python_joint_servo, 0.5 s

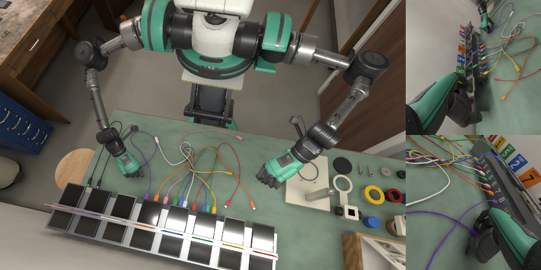R joints 49 67 -66 99 85 -36 -31, 494 -253 -4, 9 -2 -100, 62 79 3, 11, tips 17 28 106, 18 66 108, 6 44 74, -10 40 66, -21 39 60. L joints 93 84 -81 118 97 -54 -40, 483 281 230, 33 15 -93, -42 91 0, 14, tips 17 -26 106, 17 -68 108, 6 -44 75, -10 -40 66, -21 -39 60. Torso joints 264. Base. Camera 672 90 909, -41 -9 -91, -20 98 0
right.servo_j([0.856, 1.169, -1.146, 1.734, 1.485, -0.636, -0.549])
right.gripper.move(0.011)
right.move_thumb(0.017, 0.028, 0.106)
right.move_index(0.018, 0.066, 0.108)
right.move_middle(0.006, 0.044, 0.074)
right.move_ring(-0.010, 0.040, 0.066)
right.move_little(-0.021, 0.039, 0.060)
left.servo_j([1.621, 1.470, -1.413, 2.058, 1.693, -0.934, -0.693])
left.gripper.move(0.014)
left.move_thumb(0.017, -0.026, 0.106)
left.move_index(0.017, -0.068, 0.108)
left.move_middle(0.006, -0.044, 0.075)
left.move_ring(-0.010, -0.040, 0.066)
left.move_little(-0.021, -0.039, 0.060)
torso.move(0.264)
base.move(0.000, 0.000, 0.000)

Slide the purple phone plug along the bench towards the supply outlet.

right.servo_j([0.852, 1.165, -1.148, 1.729, 1.483, -0.630, -0.553])
right.gripper.move(0.004)
right.move_thumb(0.017, 0.033, 0.106)
right.move_index(0.018, 0.060, 0.108)
left.servo_j([1.622, 1.469, -1.413, 2.057, 1.692, -0.934, -0.692])
left.gripper.move(0.015)
left.move_index(0.018, -0.068, 0.107)
left.move_middle(0.006, -0.044, 0.074)
left.move_little(-0.022, -0.039, 0.059)
